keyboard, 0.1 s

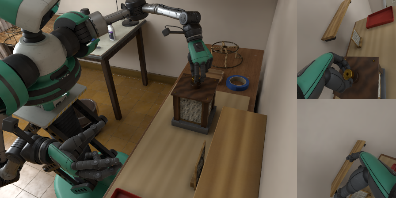R -134 389 330, 92 -9 39, 40 10 -91, 96, tips 15 -12 123, 23 106 124, 6 106 125, -10 40 67, -22 39 60. L 136 502 729, 0 100 0, -24 0 97, 24, tips 15 -27 124, 24 -67 125, 6 -67 125, -9 -40 61, -20 -39 56. Base. Camera 1533, -6 63 77, 100 10 0

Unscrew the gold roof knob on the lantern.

L> f1 q10 x15
